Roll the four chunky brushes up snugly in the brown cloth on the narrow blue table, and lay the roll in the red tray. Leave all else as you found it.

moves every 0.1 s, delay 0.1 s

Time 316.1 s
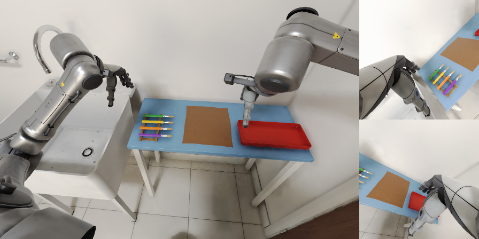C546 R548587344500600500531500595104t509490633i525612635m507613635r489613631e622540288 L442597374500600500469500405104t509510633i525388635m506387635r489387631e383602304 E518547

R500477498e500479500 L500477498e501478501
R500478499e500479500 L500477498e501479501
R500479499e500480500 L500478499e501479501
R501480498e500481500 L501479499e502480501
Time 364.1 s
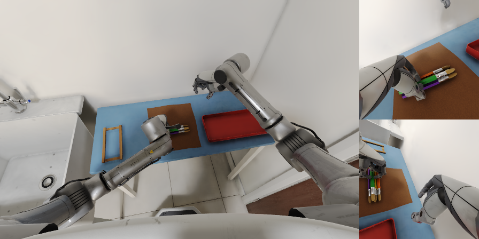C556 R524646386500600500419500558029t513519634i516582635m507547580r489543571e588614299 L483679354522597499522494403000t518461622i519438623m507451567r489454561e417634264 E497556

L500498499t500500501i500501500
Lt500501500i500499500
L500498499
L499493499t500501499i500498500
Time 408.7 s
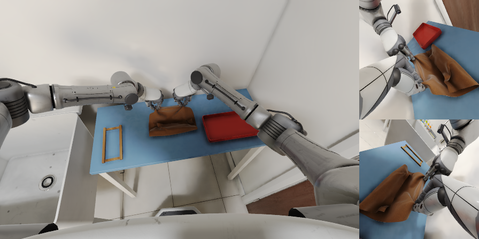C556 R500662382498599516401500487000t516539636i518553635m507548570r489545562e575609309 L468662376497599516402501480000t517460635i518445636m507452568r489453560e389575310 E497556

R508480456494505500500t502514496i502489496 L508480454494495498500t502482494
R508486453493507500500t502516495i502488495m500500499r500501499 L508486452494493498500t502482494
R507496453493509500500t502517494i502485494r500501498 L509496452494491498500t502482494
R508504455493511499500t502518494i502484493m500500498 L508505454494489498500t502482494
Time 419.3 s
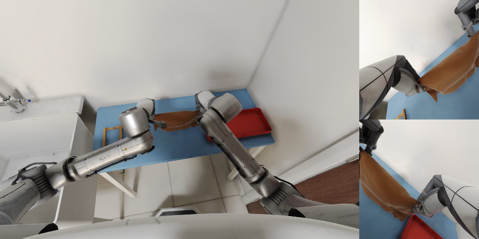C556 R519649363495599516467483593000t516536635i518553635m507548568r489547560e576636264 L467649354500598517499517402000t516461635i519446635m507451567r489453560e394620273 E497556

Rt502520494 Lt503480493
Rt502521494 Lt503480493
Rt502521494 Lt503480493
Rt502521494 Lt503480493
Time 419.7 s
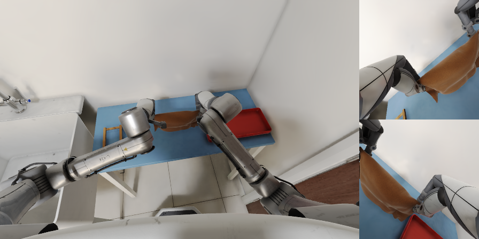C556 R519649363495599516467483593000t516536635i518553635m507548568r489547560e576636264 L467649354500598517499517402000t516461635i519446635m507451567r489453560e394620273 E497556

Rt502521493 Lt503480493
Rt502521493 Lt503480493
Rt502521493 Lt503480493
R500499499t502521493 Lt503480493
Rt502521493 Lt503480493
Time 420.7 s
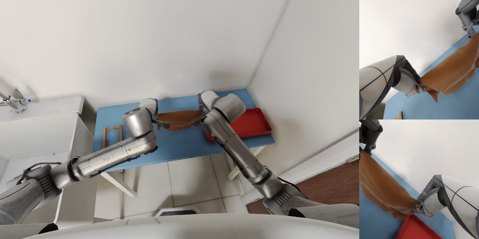C556 R525649364496598519467481593000t516536636i518553635m507548568r489547560e579636263 L473649355503598520499520402000t516461635i519446635m507451567r489453560e398622274 E497556

R553500513509503497500t502521493e532492488 L553500512510502491500t503480493e534510508
R554499513509502497500t502521493 L553499512510502491500t503480493e536509507
R553500512509502497500t502521493 L552500512510502491500t503480493e537509505
R553499513509503497500t502521493 L552500513510503491500t503480494e538508505
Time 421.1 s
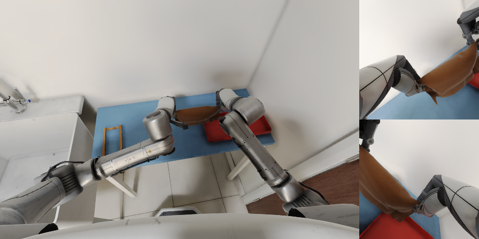C556 R545649370500595530470472591000t516536636i518553635m507548568r489547560e592633258 L493649361514594532500532405000t516461635i519446635m507451567r489453560e411626276 E497556

R553500513509503497500t502521493 L553500513510503491500t503480494e539506505
R553499513509503497500t502520493 L553500512510502491500t503480493e540504505
R553500512509503496500t502520493 L552500512511502490500t503480493e540502505
R552500512509503496500t502521494 L551501512511502490500t503480493e540500505
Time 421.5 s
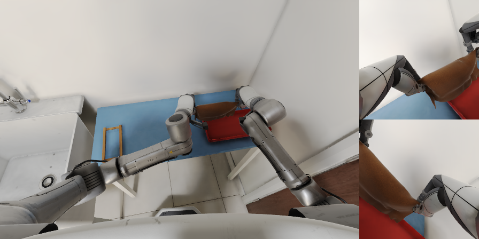C556 R568649376505591541472462588000t516536635i518553635m507548568r489547560e601629253 L516649367526586543501544410000t517461636i519445635m507451567r489453560e427629279 E497556

R551501512509503497500t503521494 L551502512510503490500t503480493e541497506
R543507509507503497500t503521494 L542508510508503492500t503480493e536496505
R527519504505502498500t503521493 L526518504505502495500t503480493e525497502
R512526498t503521493 L512526497t503480493e514500498
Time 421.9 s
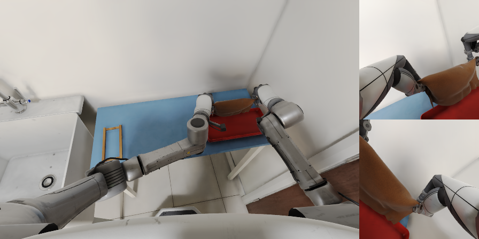C556 R589650382511585551473453584000t516536636i518553635m507548568r489547560e606626250 L536650373538576553504556417000t517461635i519445635m507451567r489453560e443628281 E497556

R503526491t503521493 L503527491501500499500t503480493e507502496
R501522486t503521493 L501524487t503480493
R502518483t503521493 L501518484t503480493
R502514482t503521493 L502514482t503480493
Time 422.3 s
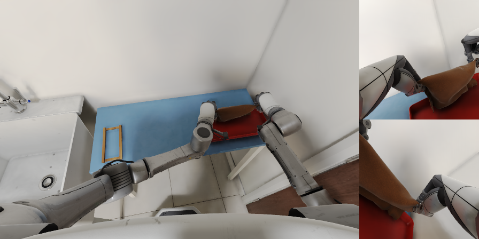C556 R592660380512584552473452583000t516536636i518553635m507548568r489547560e603629246 L540660371539574555505557418000t517461635i519445635m507451567r489453560e447629278 E497556

R502513481t503521493 L503513481t503480493
R502512481t503521493 L503513480t503480493
R502513481t503521493 L502512481t503480493
R502513483499500499500t503521493 L501513483499501499500t503480493
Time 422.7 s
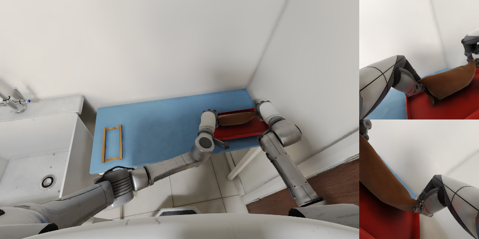C556 R594667372512584553473452583000t516536636i518553635m507548568r489547560e601631239 L542667363539574555505558418000t517461635i519445635m507451567r489453560e447631274 E497556

R501512489497501499500t503521493 L501512489497501500500t503480493
R500509496493502499500t503521493 L499510496493502501500t503480493
R499507502487503498500t503521493 L499507502488505503500t503480493
R498505506483504497500t503521493 L498505506484506503500t503480493e498496509
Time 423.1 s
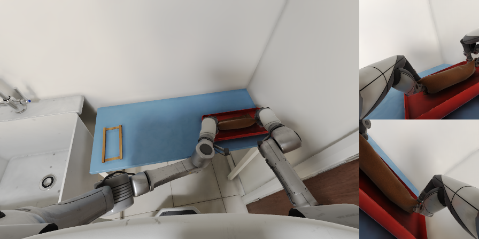C556 R594672368513586548474456586000t516536636i518553635m507548568r489547560e600631236 L542673359540577550504554416000t517461635i519445635m507451567r489453560e448633272 E497556

R497504508481505497500t503521493 L498504508482507503500t503480493
R496504509482505497500t503521493 L498504509482507504500t503480493
R496504509483504497500t503521493 L498503509484507504500t503480493
R498502508486503497500t503521493 L498502507488505503500t503480493
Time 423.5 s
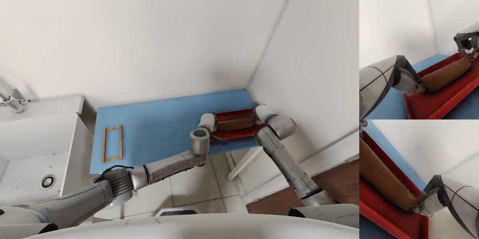C556 R594676370519595525479479596000t516536636i519553635m507548568r489547560e605628248 L542676361540588527493532405000t517461635i518446635m507451567r489453560e446630277 E497556

Rt503521493 L498501503493502501500t503480493
R499498500t503521493 Lt503480493
Rt503521493 Lt503480493
Rt503521493 Lt503480493
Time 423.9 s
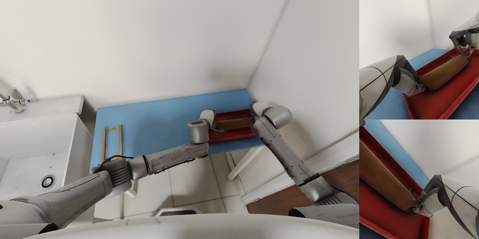C556 R594677371522597512481492598000t516536636i519553635m507548568r489547560e606626255 L542677362539591514488520403000t516461635i518446635m507451567r489453560e446627282 E497556

Rt503521493 Lt503480493
Rt503521493 Lt503480493
R498499500t503521493 L499499500t503480493
Rt503521493 Lt503480493
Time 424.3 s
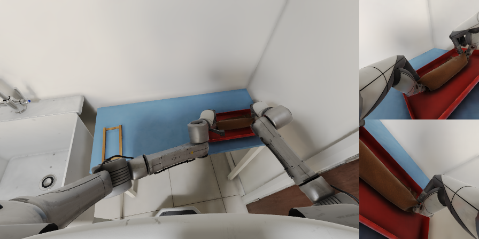C556 R594677372522597512481492598000t516536636i519553635m507548568r489547560e606626255 L542677362538591515488520403000t516461635i518446635m507451567r489453560e446627282 E497556

Rt503521493 Lt503480493
Rt503521493 Lt503480493
Rt503521493 Lt503480493
R499499500499500500500t503521493 L499499500t503480493
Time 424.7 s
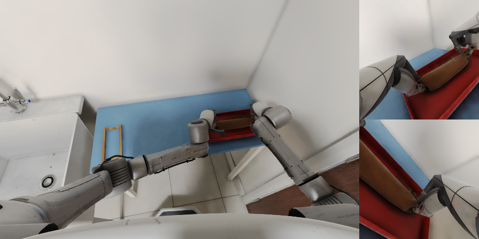C556 R594677372522597512481492598000t516536636i519553635m507548568r489547560e605626255 L542677363538591515488521403000t516461635i518446635m507451567r489453560e446627282 E497556

R498498502495501499500t503521493 L498499502496502501500t503480493
R498497505491502498500t503521493 L498498505491503502500t503480493
R498497507488503498500t503521493 L498498508488504503500t503480493
R498498508487504498500t503521493 L498498508488505503500t503480493
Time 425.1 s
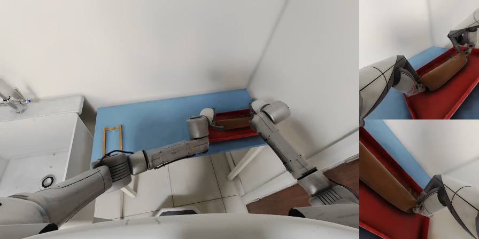C556 R593677373524597504483500598000t516535636i519553635m507548568r489547560e605625260 L541677364537593506485512402000t516461635i518446635m507451567r489453560e445625286 E497556

R497498507487503498500t503521493 L498498507488505503500t503480493
R497498507487503498500t503521493 L498498506488505503500t503480493
R498498507488503497500t503521493 L499497507488505502500t503480493
R498499507488503497500t503521493 L499498507488505502500t503480493
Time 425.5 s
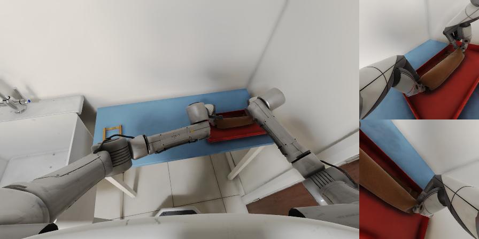C556 R593676375526595485488519597000t516535636i519552635m507548568r489547560e604622272 L541677366533593488478495403000t516461636i519446635m507451567r489453560e446618295 E497556

R498499507488503498500t503521493 L498499507488504503500t503480493e511475524
R498499507488503498500t503521493 L498499507489504503500t503480493
R498499504492502498500t503521493 L499498504492503502500t503480493
Rt503521493 Lt503480493
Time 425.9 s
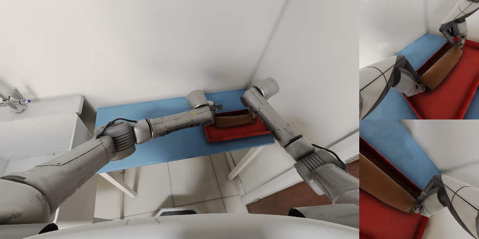C556 R593677377528590468492536593000t516535636i519552635m507548568r489547560e599618283 L541677369529591471473478406000t516461636i519446635m507451567r489453560e449609304 E497556

Rt503521493 L499498498t503480493
Rt503521493 Lt503480493
Rt503521493 Lt503480493
Rt503521493 Lt503480493
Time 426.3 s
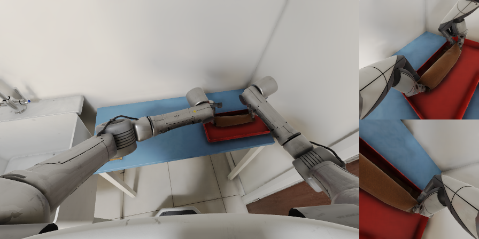C556 R592677378529590467493537593000t516535636i519552635m507548568r489547560e599618286 L540677369528591469472477407000t516461635i519446635m507451567r489453560e450607305 E497556

R499499501t503521493 L499498500t503480493
R498498502501500500500t503521493 L499498500501500499500t503480493
R498497503t503521493 L499497501502499499500t503480493
R498497503502500500500t503521493 L498497501502499500500t503480493
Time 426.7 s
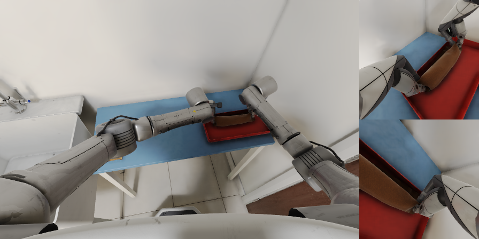C556 R592677378529590467493536593000t516535636i519552635m507548568r489547560e598618286 L540677369529591470472478407000t516461635i519446635m507451567r489453560e450607305 E497556

R499497504t503521493 L498497501502499500500t503480493
R499497504502499501500t503521493 L499498501t503480493
R499497503t503521493 L499498501501500499500t503480493
R499498501t503521493 Lt503480493
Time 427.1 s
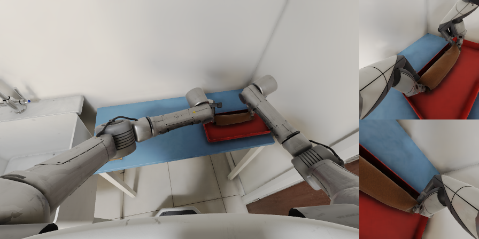C556 R592676380528591470492534594000t516535636i519552635m507548568r489547560e598617286 L540676370529591472473480406000t516461635i519446635m507451567r489453560e450608305 E497556

Rt503521493 Lt503480493
Rt503521493 Lt503480493
Rt503521493 Lt503480493
Rt503521493 Lt503480493
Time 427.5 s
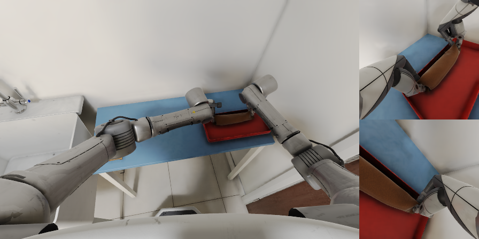C556 R592676381528591470492534594000t516535636i519552635m507548568r489547560e598617287 L540676370530591472473480406000t516461635i519446635m507451567r489453560e450608305 E497556

Rt503521493 Lt503480493
R499498498t503521493 L499498498t503480493
Rt503521493 Lt503480493
R500498498t503521493 Lt503480493
Rt503521493 Lt503480493
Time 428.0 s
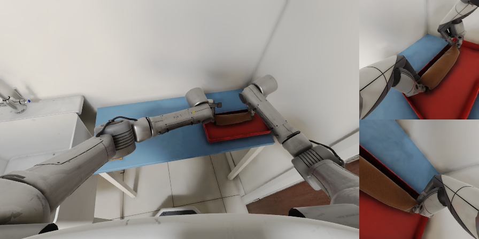C556 R592676381528591470492534594000t516535636i519552635m507548568r489547560e598617286 L540676370530591472473480406000t516461635i519446635m507451567r489453560e450608305 E497556

Rt503521493 Lt503480493
Rt503521494 Lt502480493
Rt501512496i501495498m500500502r500499502 L499498498t501489496i501506497m500501503r500501502
R500498498t498494499i498519503m500498507r500497506 L499498497t498508499i498483502m500501506r500501505
R500497498t497480499i498528502m500499508r500498507 L498498497t496523499i498469501m500502509r500503509
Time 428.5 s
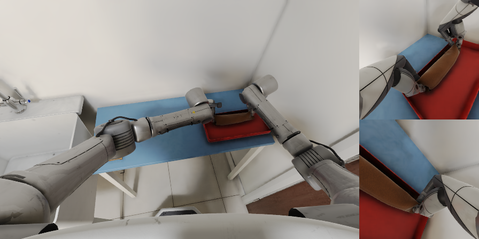C556 R592676380528591470492534594000t516536635i518554635m507548569r489546561e598617286 L540676370530591472473480406000t517461635i518445635m507452569r489454561e449608305 E497556

R500497497t496475499i498530500r500499506 L498498497t495527499i498471500m500500507r500501507
R500497497t497481499i499528498m500500502r500499506 L498498497t497520499i499478498r500501506
R500498498t499493499i499521497m500500502 L499497497i500489498m499500504r500501503
R500492500i500514497m500500505 L499491499t500502500i500493499
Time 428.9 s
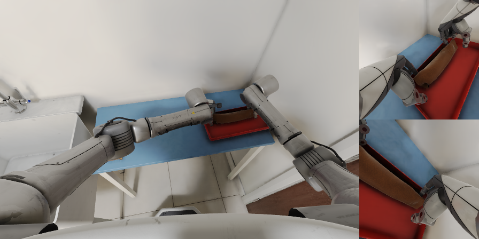C556 R593675380528591470492534594038t512513634i516587635m507547576r489544570e599617286 L540676369530591472473480406037t513486634i516414635m507452577r489456570e449608305 E497556

R500485501 L498485500i500498500
R499479501i500499500 L498479501i500501500m500500501
R498476500i500494502 L498476500i500502501
R495472498502500500500i500493502 L495472498502499500500
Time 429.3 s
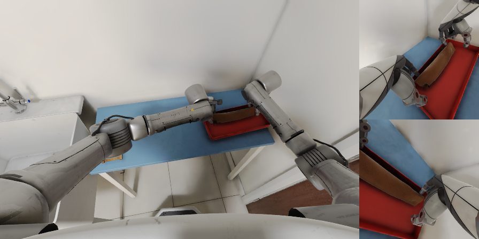C556 R592669380528591470492534594042t512513634i516595633m507547580r489543571e600616286 L540669370530591472473480406039t512487634i516410635m506453580r489457571e447607306 E497556

R492468495505499500500 L492470495505498499500
R487464490508498501500 L489465489508497498500e475504498
R484462485510497502500i500499500 L486462486510496498500e472505496
R485467486509498502500 L487468486509497498500
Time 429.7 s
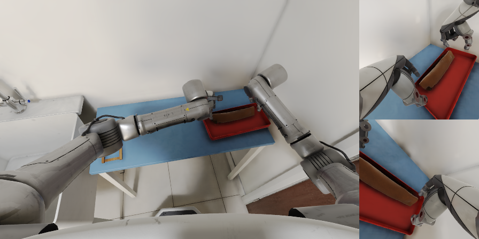C556 R589656378528594478490525596039t512513634i516589635m507547580r489543571e603616283 L536656367532593481476489403039t512487634i516411636m506453580r489457571e439608306 E497556

R490477490506499501500 L491478490506498499500
R495488495503499501500 L496489495
hold
R499499500500500500500
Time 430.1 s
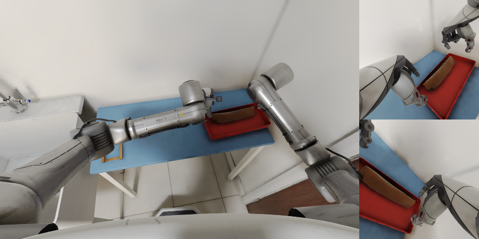C556 R585648376526596487487517598039t512513634i516589635m507547580r489543571e605618279 L534648365534594489479496402039t512487634i516411636m506453580r489457571e432610304 E497556

R499499499
hold
hold
hold
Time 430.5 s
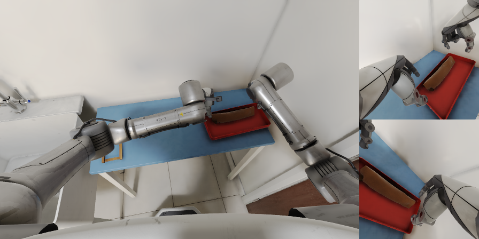C556 R585648375526596487487517598039t512513634i516589635m507547580r489543571e605618278 L534649365534594489479496402039t512487634i516411636m506453580r489457571e432609304 E497556

L499499499
hold
hold
hold
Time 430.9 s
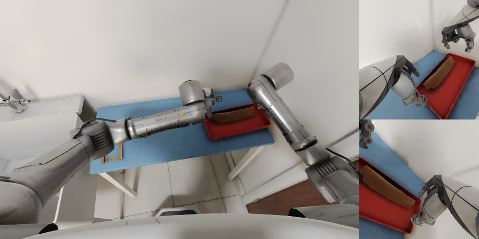C556 R585648375526596487487517598039t512513634i516589635m507547580r489543571e605618278 L534649365534594489479496402039t512487634i516411636m506453580r489457571e432609304 E497556

hold
hold
hold
hold
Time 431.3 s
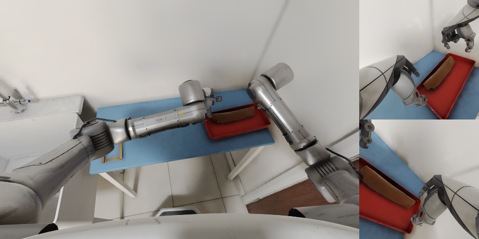C556 R585648375526596487487517598039t512513634i516589635m507547580r489543571e605618278 L534648365534594489479496402039t512487634i516411636m506453580r489457571e432609304 E497556

done
